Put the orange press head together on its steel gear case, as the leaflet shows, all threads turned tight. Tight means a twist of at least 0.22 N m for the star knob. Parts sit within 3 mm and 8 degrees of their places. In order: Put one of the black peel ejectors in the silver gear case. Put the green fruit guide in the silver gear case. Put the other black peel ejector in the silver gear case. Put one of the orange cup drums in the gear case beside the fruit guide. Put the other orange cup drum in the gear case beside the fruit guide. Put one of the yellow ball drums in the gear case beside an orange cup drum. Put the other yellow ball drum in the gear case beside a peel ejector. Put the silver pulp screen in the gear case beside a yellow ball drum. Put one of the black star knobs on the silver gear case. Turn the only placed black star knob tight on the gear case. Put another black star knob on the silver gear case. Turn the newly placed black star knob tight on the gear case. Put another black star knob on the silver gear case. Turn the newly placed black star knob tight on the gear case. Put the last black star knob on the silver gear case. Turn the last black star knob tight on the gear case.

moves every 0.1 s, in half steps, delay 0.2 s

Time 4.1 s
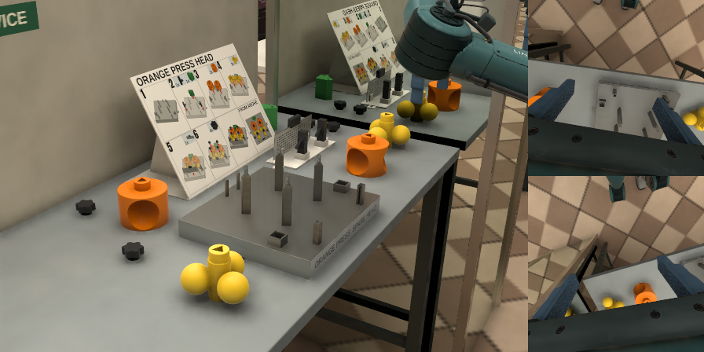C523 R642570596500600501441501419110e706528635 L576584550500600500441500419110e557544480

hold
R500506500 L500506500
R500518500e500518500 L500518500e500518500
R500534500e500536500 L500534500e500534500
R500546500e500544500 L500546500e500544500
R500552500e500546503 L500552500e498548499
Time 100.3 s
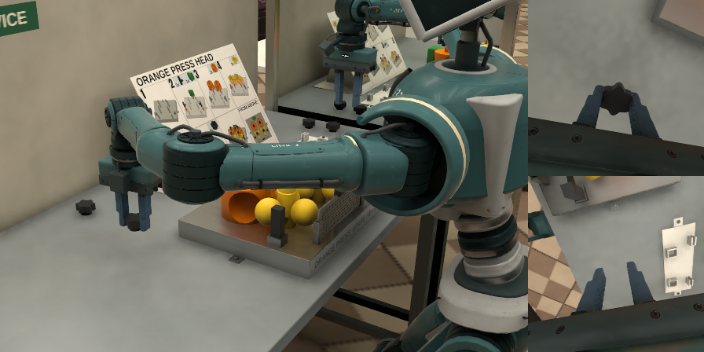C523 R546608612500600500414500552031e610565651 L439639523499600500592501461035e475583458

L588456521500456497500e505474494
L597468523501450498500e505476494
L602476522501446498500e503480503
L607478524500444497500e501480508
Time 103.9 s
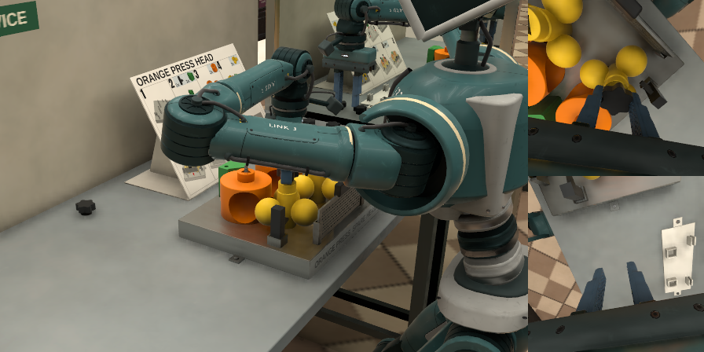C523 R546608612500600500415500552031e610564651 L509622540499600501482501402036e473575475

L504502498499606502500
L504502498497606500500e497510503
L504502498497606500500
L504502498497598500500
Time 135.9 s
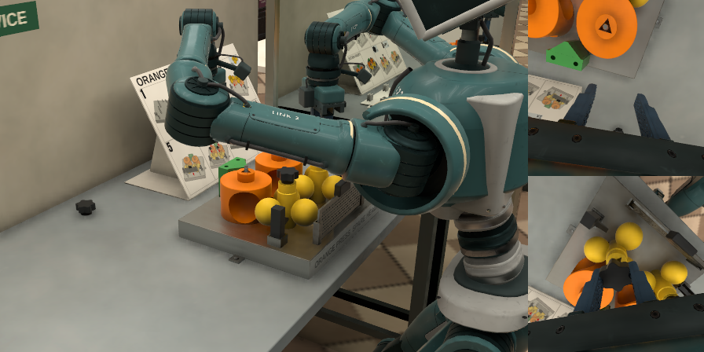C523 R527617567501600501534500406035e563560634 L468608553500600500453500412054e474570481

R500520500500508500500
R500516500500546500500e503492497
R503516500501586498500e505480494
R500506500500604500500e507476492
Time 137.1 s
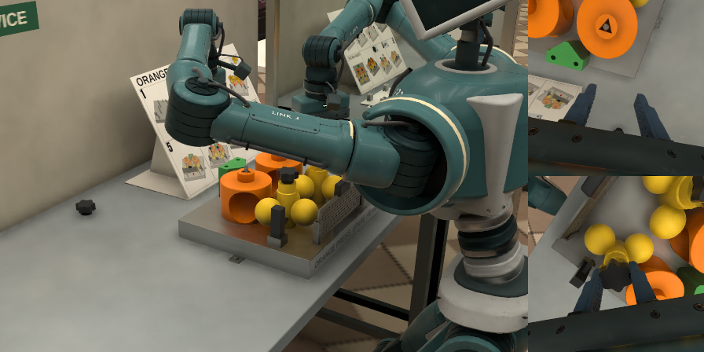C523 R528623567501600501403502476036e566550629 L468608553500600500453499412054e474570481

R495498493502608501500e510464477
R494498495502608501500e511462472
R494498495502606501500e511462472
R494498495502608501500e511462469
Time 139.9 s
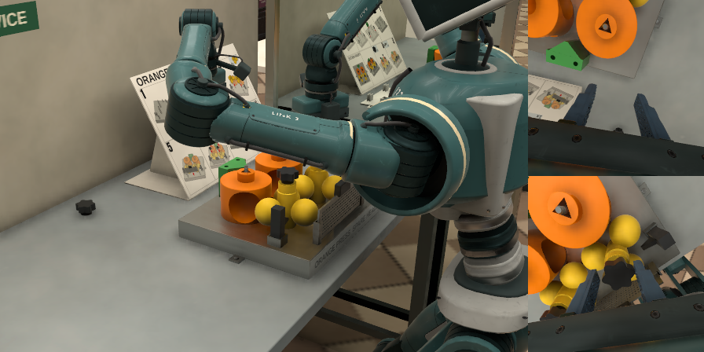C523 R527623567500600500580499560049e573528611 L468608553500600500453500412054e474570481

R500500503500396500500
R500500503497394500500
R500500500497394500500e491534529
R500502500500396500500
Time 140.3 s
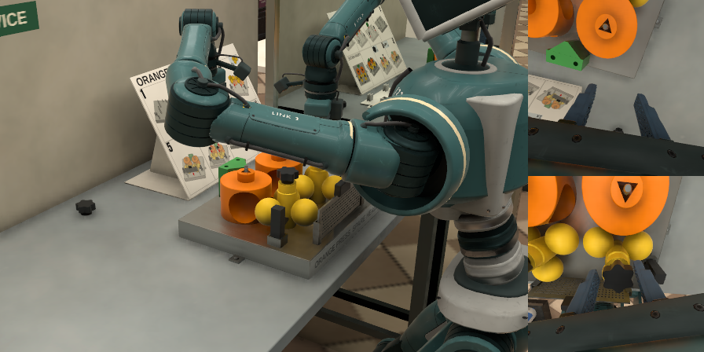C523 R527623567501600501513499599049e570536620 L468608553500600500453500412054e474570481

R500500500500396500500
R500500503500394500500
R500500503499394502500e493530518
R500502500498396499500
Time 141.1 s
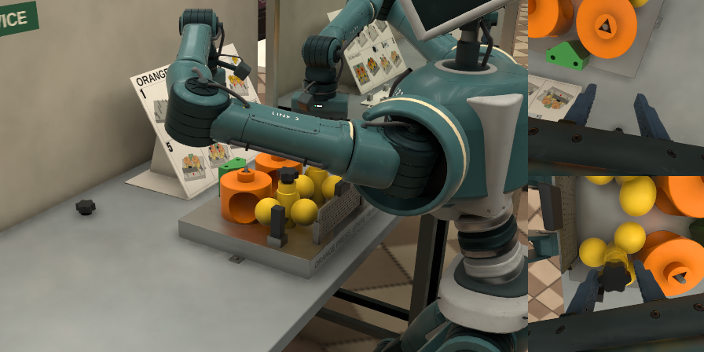C523 R527623567501600500400501498049e565554631 L468608553500600500453500412054e474570481

R500500500498394499500
R499502502500396500500e492526506
R500502500500394500500
R502500501498394499500
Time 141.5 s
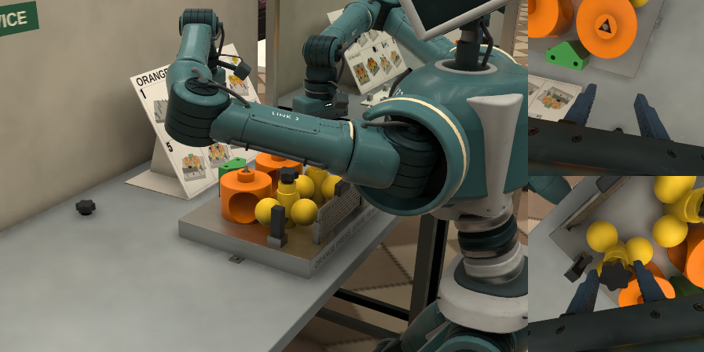C523 R527623567501600500425501434049e564558633 L468608553500600500453500412054e474570481

R502500501498396499500e495522506
R500500500500396500500
R500500500500394500500
R500502500498402499500e496518505
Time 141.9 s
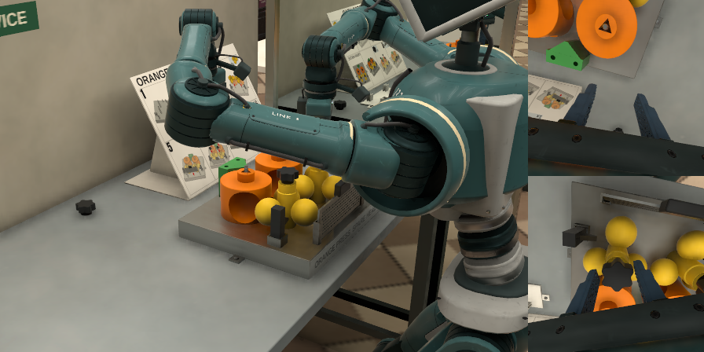C523 R527623567501600500496500400049e563563634 L468608553500600500453500412054e474570481

R499502502500442500500
R500500500500480500500
hold
R500500500500500500460
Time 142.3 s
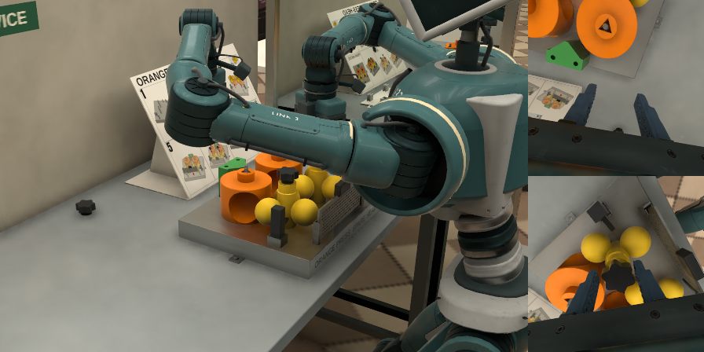C523 R527623567501600501559500419049e562567635 L468608553500600500453500412054e474570481

R500500500500502500460
R500500500500502500460
R499500502500500500460
hold
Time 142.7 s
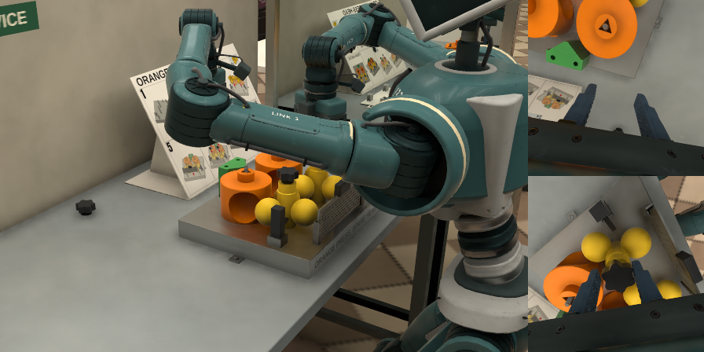C523 R528623567501600500559499419036e561567635 L468608553500600500453500412054e474570481

hold
R496500505502508501500
R496500505502546501500
R496500505502586501500
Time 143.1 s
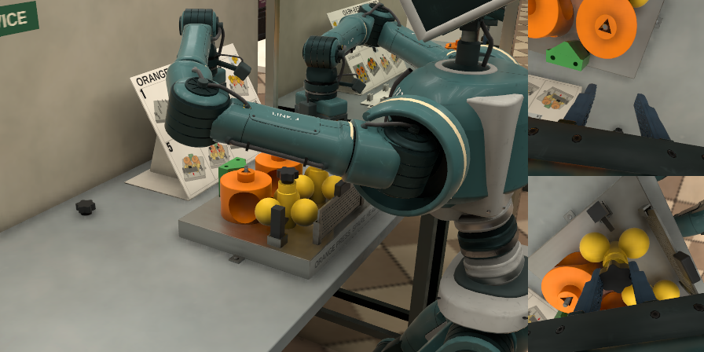C523 R528623567501600500560499420035e561567635 L468608553500600500453500412054e474570481

R496500505502604501500
R496500505503606500500e508472497
R496500505504608501500
R496500505504608501500
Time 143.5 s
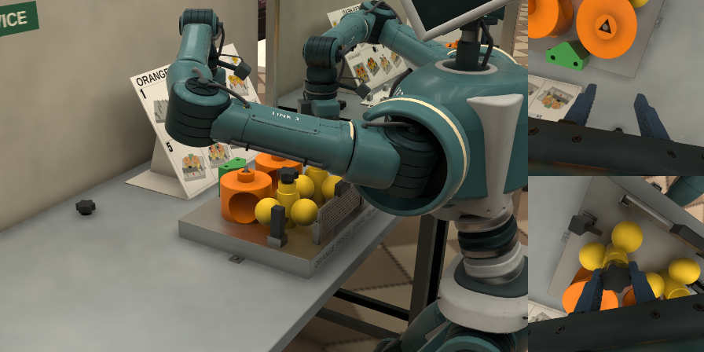C523 R528623567501600500511499401035e562565635 L468608553500600500453500412054e474570481

R496498505503606500500e506470490
R496498505504608498500
R496498505504608498500
R496498505504608498500e507466485
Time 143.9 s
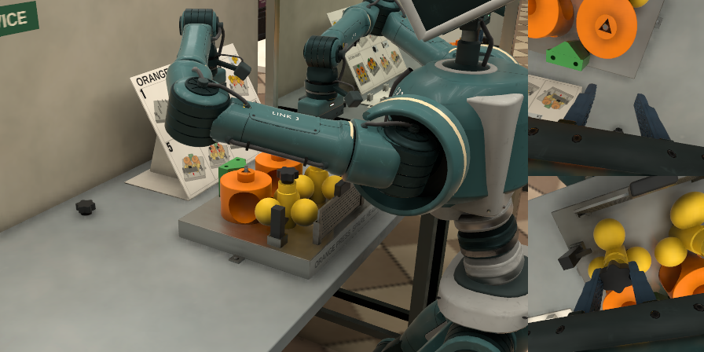C523 R528623567500600499436500423035e564559634 L468608553500600500453500412054e474570481

R497498503504608498500
R497498503503608497500
R497498503503608497500e507466482
R497498503503608497500
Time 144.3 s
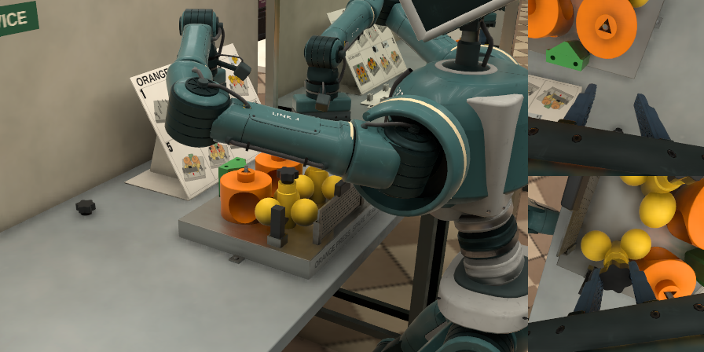C523 R528623567500600500400500493035e566553631 L468608553500600500453500412054e474570481

R497498503501608498500
R499498502501608498500e508462478
R499498502501608498500
R499498502501606498500
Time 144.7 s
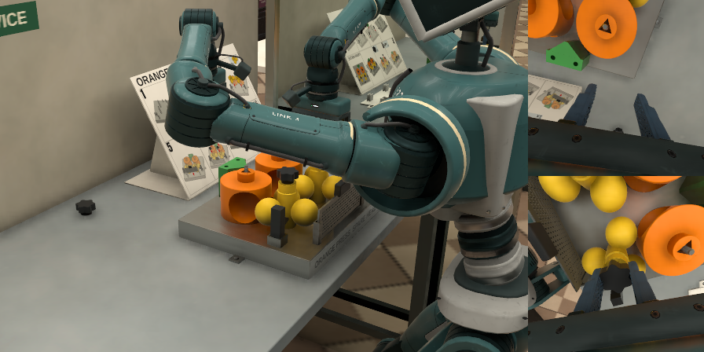C523 R528623567500600500426500567035e568546628 L468608553500600500453500412054e474570481

R497498500501606498500e511464469
R498498499501608498500
R498498499500606497500
R498498499500606497500e511462459
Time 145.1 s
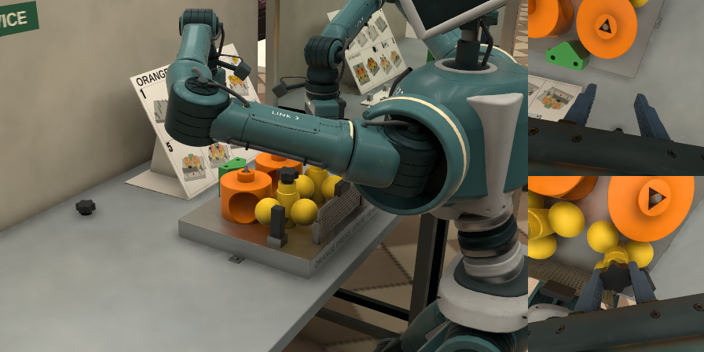C523 R527623567500600500497500600035e570538622 L468608553500600500453500412054e474570481

R498498499500608497500
R500498497503606497500
R500498497501606496500
R500498497501600496500
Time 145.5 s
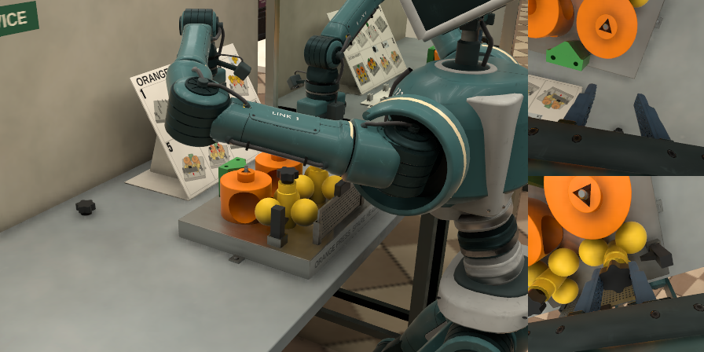C523 R527623567500600500570500571035e573530614 L468608553500600500453500412054e474570481

R500498497501564498500
hold
hold
hold
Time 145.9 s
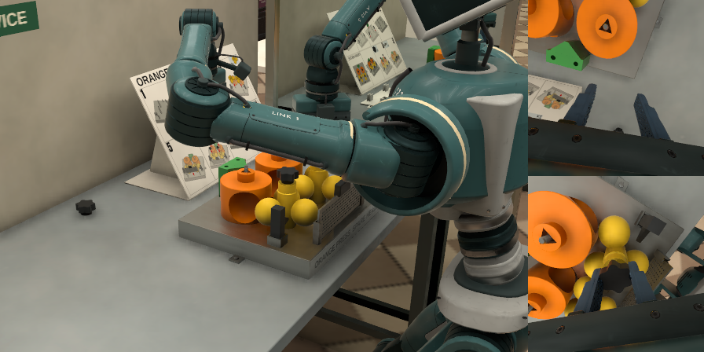C523 R527623568500600500599500513035e575524606 L468608553500600500453500412054e474570481

R500498497500500497514
hold
hold
R500500500501500498500
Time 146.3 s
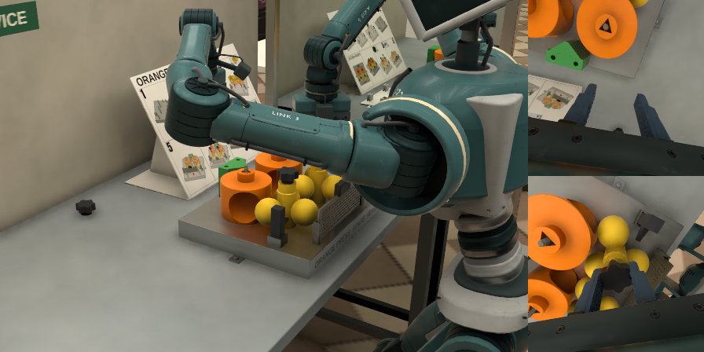C523 R527623567500600500599500511040e575524606 L468608553500600500453500412054e474570481

R500500500501476498500
R500500500500434500500
R499500502499404502500
R500500503499396502500
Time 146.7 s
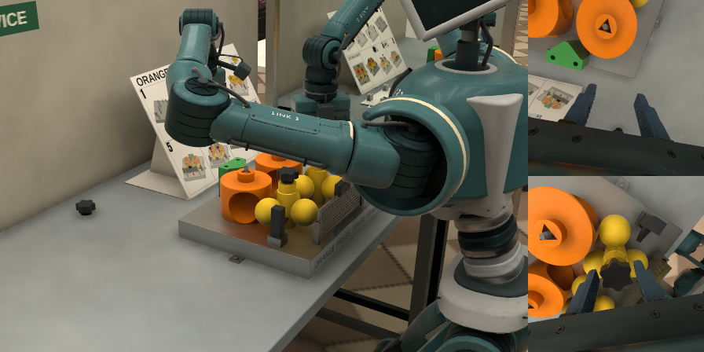C523 R527623567501600501597499525049e574525607 L468608553500600500453500412054e474570481

R500500503500396500500
R499500502500396500500e487534534
R499500502500396500500
R502500501499394502500
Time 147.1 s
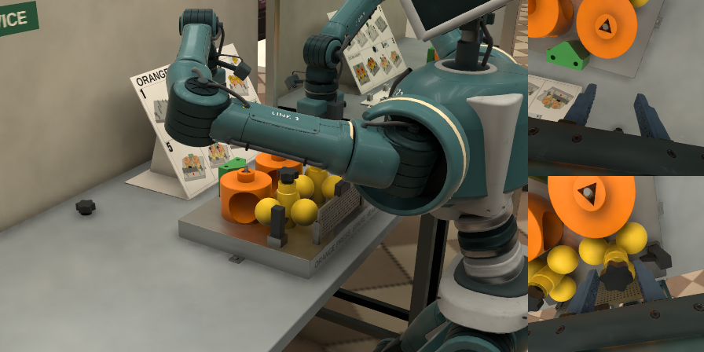C523 R527623567501600501550499586049e572532617 L468608553500600500453500412054e474570481

R502502501497396500500
R500502500498396499500e488532524
R499500502500394500500
R499500502500394500500
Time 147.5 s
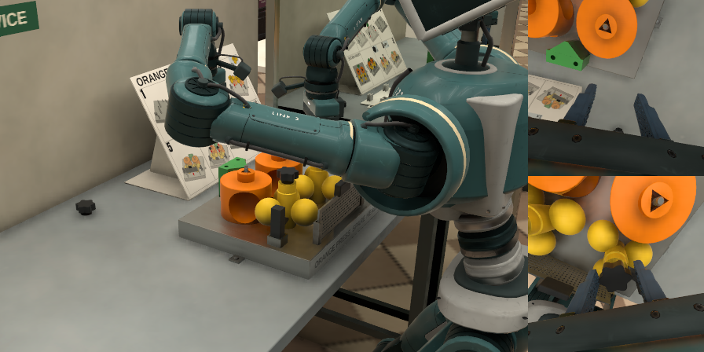C523 R527623567501600500473500596049e569541624 L468608553500600500453500412054e474570481

R502502501500396500500
R500500500497394500500e491530516
R500500500498396499500
R499500502500394500500
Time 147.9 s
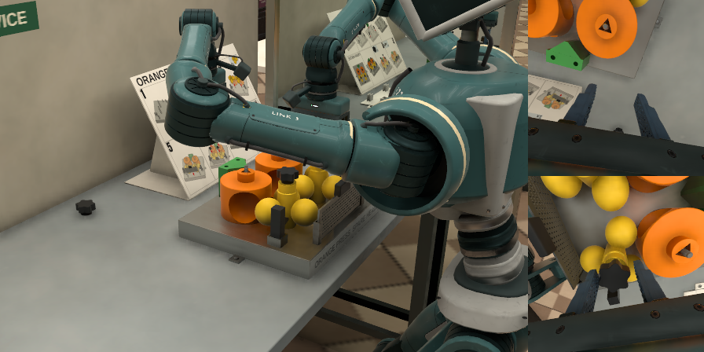C523 R527623567501600500407501537049e566549629 L468608553500600500453500412054e474570481

R500500500500394500500
R500502500498396499500e494526510
R500502500498394499500
R499500502499396502500
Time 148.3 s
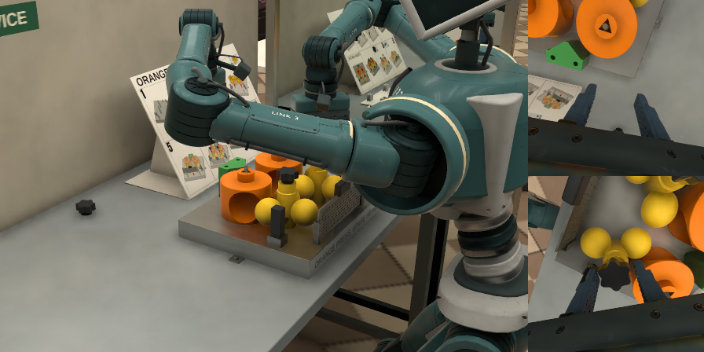C523 R527623567501600501405501468049e565555632 L468608553500600500453500412054e474570481

R502500501500396500500e495524509
R502500501500394500500
R500500500498396499500
R500500500498396499500e495522506
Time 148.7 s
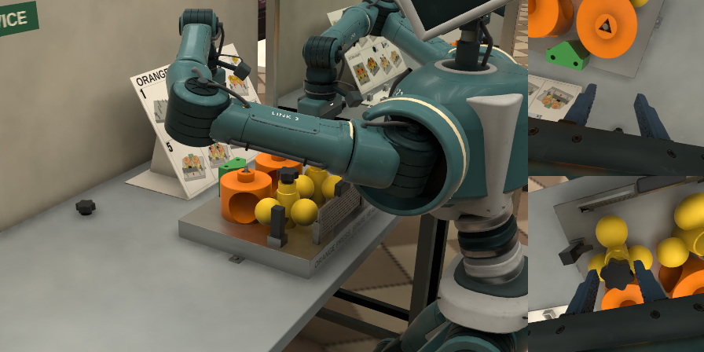C523 R527623568501600501457501410049e564561634 L468608553500600500453500412054e474570481

R500500500500394500500
R502502501500396500500
R502502501498420499500e497514503
R499500502500462500500
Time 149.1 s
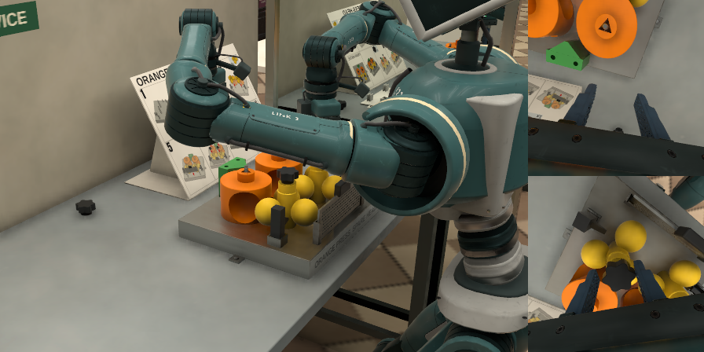C523 R527623567501600501535500407049e562566635 L468608553500600500453500412054e474570481

R498498499500490500500
hold
R500500500500500500460
R500500500500500500460
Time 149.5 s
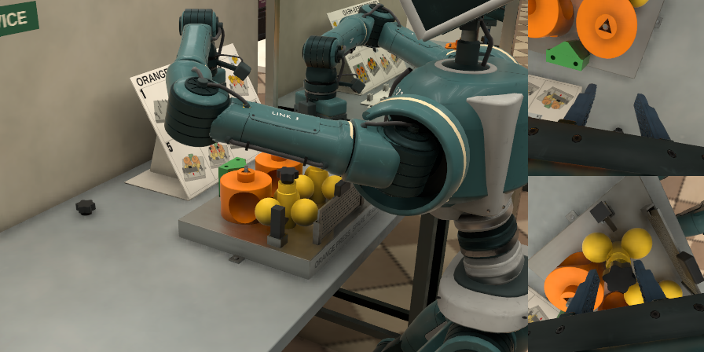C523 R527623568501600500560500420049e562568635 L468608553500600500453500412054e474570481

R500500500500502500460
R496500507502502501461
hold
hold
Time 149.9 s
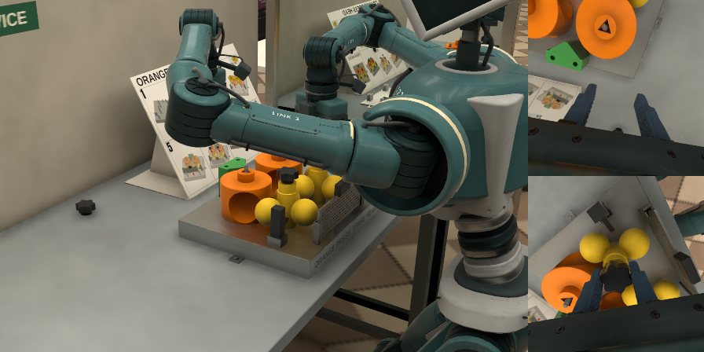C523 R528623567501600500560500420037e561568635 L468608553500600500453500412054e474570481

R496500507502526501500
R496500507502568501500
R496500507502598501500
R496500507503606500500e508474497
R496500507503608500500e508470494
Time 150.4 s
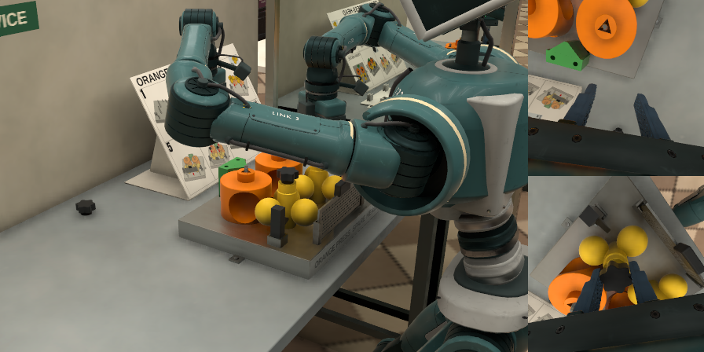C523 R528623567501600500539500408037e562567635 L468608553500600500453500412054e474570481

R499500507503608500500e508472494
R499500507503608500500
R499500507503608500500
R498500506504608498500e506470490
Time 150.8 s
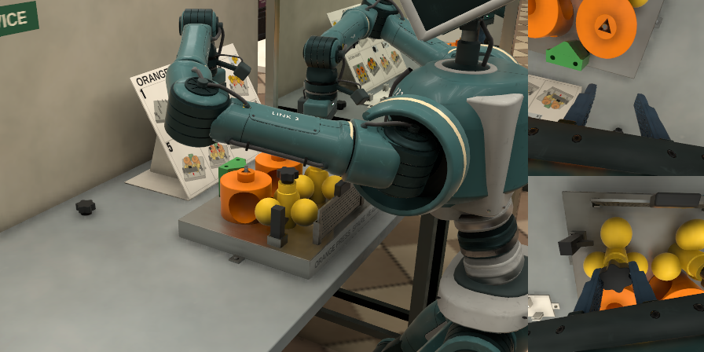C523 R528623567501600499462500407035e563562634 L468608553500600500453500412054e474570481

R498500506504608498500
R498500506504610498500
R498500506501606498500e509468487
R499500504501606498500
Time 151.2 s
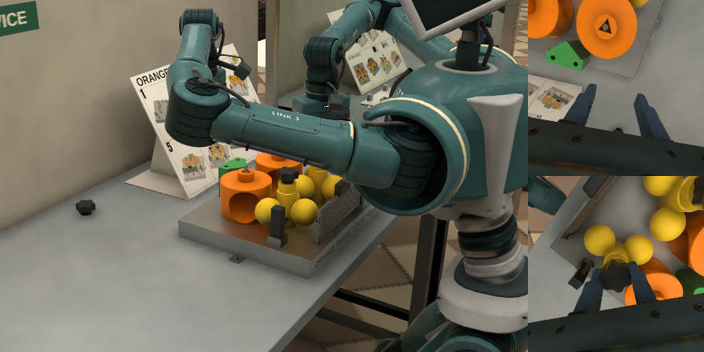C523 R528623567500600500407500464035e565556632 L468608553500600500453500412054e474570481

R499500504501608498500
R499500504501606498500e507468482
R499500504501608498500
R497500503501608498500
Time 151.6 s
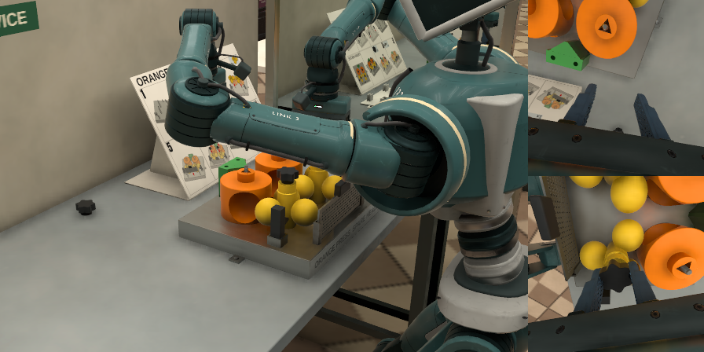C523 R528623567500600500409500542035e567550630 L468608553500600500453500412054e474570481

R497500503501608498500e509464474
R497500503501608498500
R497500503501608498500
R497500503501608498500e510462467
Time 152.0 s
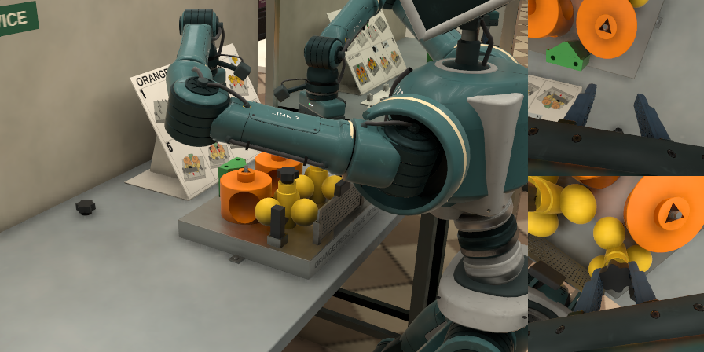C523 R528623567500600500468500595035e569542625 L468608553500600500453500412054e474570481

R499500502503606497500
R499500502503608497500
R499498502503606497500
R499498502503606497500e512462452
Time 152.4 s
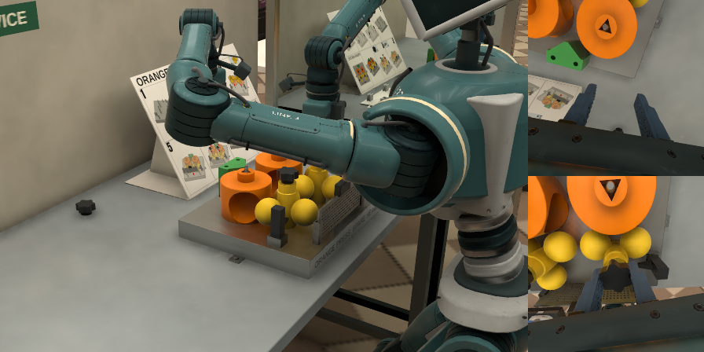C523 R528624567500600500546500589035e571534619 L468608553500600500453500412054e474570481

R499498502503608497500
R500498500503584497500
R500498500501540496500
hold
